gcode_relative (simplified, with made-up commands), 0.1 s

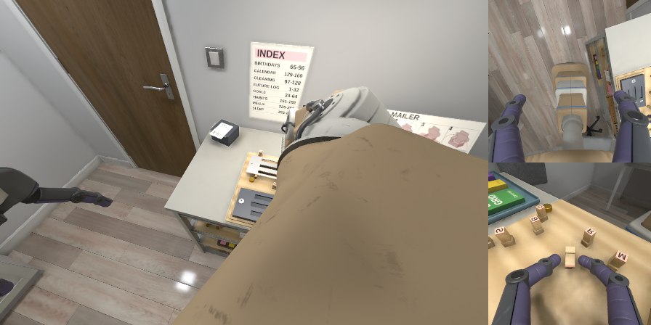R -60 -520 33, -66 48 -57, 59 81 1, 25, tips 0 -21 146, 0 20 147. L 347 -2 409, 0 0 -100, 0 -100 0, 126, tips 0 75 146, 0 -74 147. Base. Head -60 50. Camera 53 -71 698, 32 -56 -77, -87 -50 0

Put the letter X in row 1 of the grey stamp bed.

T1 G91 G1 X0.4 Y-0.1 Z-2.1 A0.0 B0.0 C0.0 S25.1
